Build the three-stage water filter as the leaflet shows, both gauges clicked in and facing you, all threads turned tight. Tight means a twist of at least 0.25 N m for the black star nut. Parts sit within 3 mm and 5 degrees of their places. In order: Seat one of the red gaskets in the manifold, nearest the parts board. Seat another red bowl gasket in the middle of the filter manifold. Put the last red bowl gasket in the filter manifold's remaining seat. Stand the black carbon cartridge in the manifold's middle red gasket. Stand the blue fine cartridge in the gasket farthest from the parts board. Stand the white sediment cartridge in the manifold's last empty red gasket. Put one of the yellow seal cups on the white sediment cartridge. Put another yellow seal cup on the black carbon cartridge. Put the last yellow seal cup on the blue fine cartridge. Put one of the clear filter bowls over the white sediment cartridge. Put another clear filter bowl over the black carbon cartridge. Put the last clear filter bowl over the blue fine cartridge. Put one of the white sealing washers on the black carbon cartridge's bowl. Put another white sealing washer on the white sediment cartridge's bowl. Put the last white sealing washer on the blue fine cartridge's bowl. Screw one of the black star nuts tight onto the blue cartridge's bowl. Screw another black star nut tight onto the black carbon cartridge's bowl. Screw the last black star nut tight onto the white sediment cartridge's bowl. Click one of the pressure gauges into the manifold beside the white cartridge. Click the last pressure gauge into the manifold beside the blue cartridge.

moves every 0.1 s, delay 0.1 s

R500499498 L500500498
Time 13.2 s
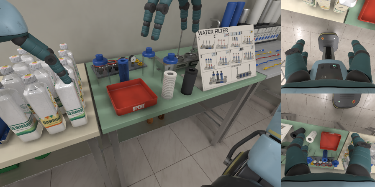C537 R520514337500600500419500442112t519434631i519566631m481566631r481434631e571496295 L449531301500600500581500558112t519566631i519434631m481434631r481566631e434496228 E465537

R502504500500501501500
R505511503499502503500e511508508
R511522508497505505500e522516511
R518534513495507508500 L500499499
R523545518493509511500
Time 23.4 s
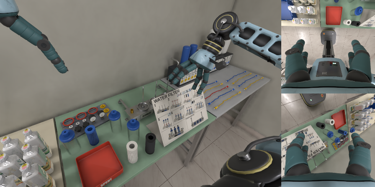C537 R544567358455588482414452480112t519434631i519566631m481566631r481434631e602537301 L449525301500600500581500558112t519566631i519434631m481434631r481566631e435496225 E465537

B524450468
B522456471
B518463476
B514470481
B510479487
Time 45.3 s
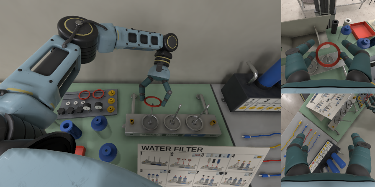C555 R635561263462588530440452564112t519434631i519566631m481566631r481434631e617532183 L513606320478558422404500527066t519541631i519459631m481458631r481542631e460550329 E525554

L498556499e516530494
L498558499e517531491
L498558499e520533489
L499557499e521535485
L499553499e522534482
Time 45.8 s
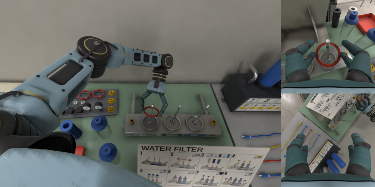C555 R635561263462588530440452564112t519434631i519566631m481566631r481434631e617532183 L513629320478558421404500526066t519541631i519459631m481458631r481542631e466562327 E525554

L499548499m500516499e525532480
L498537499r500484499
L498527499
L499519500m500517499
L499515500
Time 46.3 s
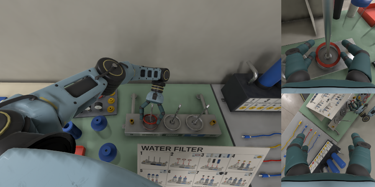C555 R635561263462588530440452564112t519434631i519566631m481566631r481434631e617532183 L513647320478558422404500527066t519541631i519459631m481458631r481542631e475575320 E525554

L499510499
hold
hold
hold
Lr500483498
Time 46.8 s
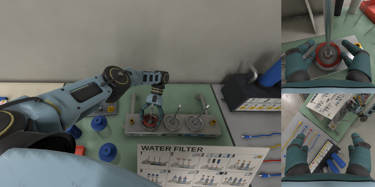C555 R635561263462588530440452564112t519434631i519566631m481566631r481434631e617532183 L513651320478559422404500527066t519541631i519459631m481459631r481542631e479579317 E525554

hold
Lt500511500i500489500m500506502r500494501
Lm500504502r500497501
Lm500503502r500498502
Lt500503500m500501501r500500501
Lm500499500r500501501
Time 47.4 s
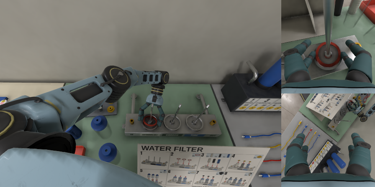C555 R635561263462588530440452564112t519434631i519566631m481566631r481434631e617532183 L513651320478559422404500527085t519551631i519450631m481458633r481543632e479578317 E525554

Lm500498499r500502500
Lm500496499r500503500
Lm500495499r500504499
Lm500494499r500505499
Lm500494499r500505499
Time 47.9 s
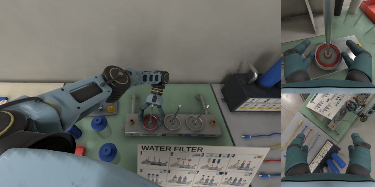C555 R635561263462588530440452564112t519434631i519566631m481566631r481434631e617532183 L513651320478559422404500527087t519552631i519449631m481454632r481547632e479578317 E525554

Lr500504499
hold
L498498499
L498492499
L498484499
L498470499
